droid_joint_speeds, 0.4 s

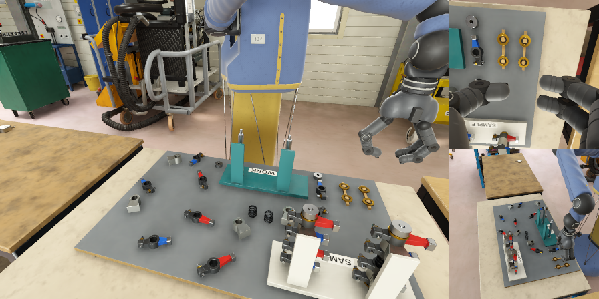R joints 106 -5 -111 71 -74 23 93, 821 223 186, -1 0 -100, 28 96 0, 37, tips 0 -30 159, 15 29 160, -15 29 160. Torso joints 689. Base. Camera 1342 -214 525, -86 0 -51, 1 100 -1

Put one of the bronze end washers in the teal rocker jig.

[-0.24, -0.05, -0.18, -0.06, 0.23, -0.16, 0.04, 0.76, 0.000, 0.000, 0.000, 0.000, 0.000, 0.000, 0.000, 0.000, 0.000, 0.001, 0.000, 0.000, 0.000]
